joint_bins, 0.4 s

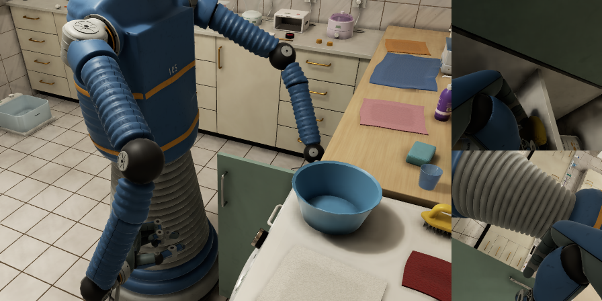R joints 71 31 -14 84 -115 100 -105, 327 -356 658, 64 75 -14, -76 65 0, 14, tips 27 48 198, 28 104 200, 11 71 119, -18 65 106. L joints 66 17 55 57 -27 8 -101, 794 108 511, 50 16 -85, -30 95 1, 16, tips 26 -44 199, 28 -102 201, 11 -70 118, -18 -65 105. Torso joints 270. Camera 912 -1199 1669, -36 76 -54, 90 43 0

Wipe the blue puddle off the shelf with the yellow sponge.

128 128 128 128 128 128 128 24 128 128 128 128 128 128 128 128 128 128 128 128 123 129 133 123 120 127 131 3 128 128 128 128 128 128 128 128 128 128 128 128 128
